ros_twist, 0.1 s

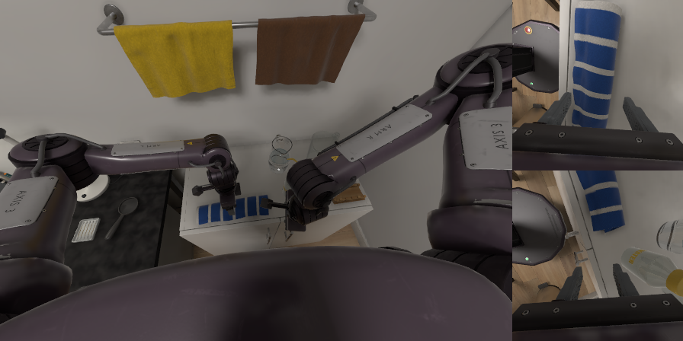R 302 -137 483, 27 0 -96, 95 -17 26, 48. L 388 59 425, 2 1 -100, 100 7 2, 83. Base. Camera 125 -10 1041, 54 -6 -84, -11 -99 0

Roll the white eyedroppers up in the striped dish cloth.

right_twist: {linear: {x: 0.001, y: -0.004, z: 0.002}, angular: {x: 0.05, y: 0.05, z: -0.06}}
right_gripper: {position: 0.048}
left_twist: {linear: {x: 0.001, y: -0.008, z: 0.007}, angular: {x: 0.00, y: 0.00, z: 0.00}}
left_gripper: {position: 0.083}
cmd_vel: {linear: {x: 0.000, y: 0.000}, angular: {z: 0.00}}
